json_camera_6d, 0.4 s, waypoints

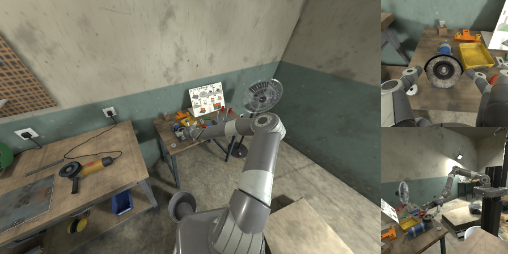R -55 26 1068, -43 -9 90, 86 -34 38, 104, tips 0 -65 176, 30 125 157, 0 62 178, -30 124 157. Base. Head -8 43. Camera 875, 0 -74 -68
{"arm": {"position": [-0.055, 0.026, 1.068], "rotation": [-0.274, -0.936, -0.220, 0.862, -0.340, 0.376], "gripper": 0.104, "thumb": [0.000, -0.065, 0.176], "index": [0.030, 0.125, 0.157], "middle": [0.000, 0.062, 0.178], "ring": [-0.030, 0.124, 0.157]}, "base": [0.000, 0.000, 0.000], "head": [-0.148, 0.742]}

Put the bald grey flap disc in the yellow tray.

{"arm": {"position": [-0.054, 0.042, 1.083], "rotation": [-0.283, -0.933, -0.224, 0.852, -0.352, 0.388], "gripper": 0.104, "thumb": [0.000, -0.065, 0.176], "index": [0.030, 0.124, 0.157], "middle": [0.000, 0.063, 0.178], "ring": [-0.030, 0.124, 0.156]}, "base": [0.000, 0.000, 0.000], "head": [-0.146, 0.742]}
